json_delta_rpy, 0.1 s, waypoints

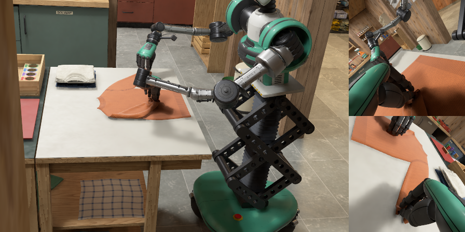R 468 -337 16, 2 3 -100, 62 79 4, 0, tips 15 38 124, 22 50 126, 4 49 125, -12 47 122, -28 49 110. L 488 -20 27, -16 -31 -94, 43 83 -35, 0, tips 15 -41 124, 23 -52 126, 3 -50 125, -12 -47 122, -28 -49 110. Base. Camera 867 1721 855, -23 -86 -46, -97 22 9

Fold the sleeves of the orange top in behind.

{"right": {"position": {"x": -0.4, "y": 0.1, "z": -2.1}, "rotation": {"roll": 0.0, "pitch": -0.3, "yaw": 0.1}, "thumb": {"thumb_x": 4.2, "thumb_y": 32.0, "thumb_z": -16.3}, "index": {"index_x": -3.7, "index_y": -19.1, "index_z": -9.1}, "middle": {"middle_x": 0.9, "middle_y": -7.9, "middle_z": -4.0}, "ring": {"ring_x": 0.0, "ring_y": 0.3, "ring_z": 0.0}, "little": {"little_x": 0.1, "little_y": 0.4, "little_z": 0.0}}, "left": {"position": {"x": -0.5, "y": -1.3, "z": 0.3}, "rotation": {"roll": 0.5, "pitch": 0.1, "yaw": 0.5}, "thumb": {"thumb_x": 1.0, "thumb_y": -9.5, "thumb_z": -6.0}, "index": {"index_x": -2.0, "index_y": 1.0, "index_z": -2.5}, "middle": {"middle_x": 1.0, "middle_y": -6.5, "middle_z": -1.0}, "ring": {"ring_x": -1.0, "ring_y": -10.5, "ring_z": 1.0}, "little": {"little_x": -1.5, "little_y": -11.5, "little_z": 0.5}}}
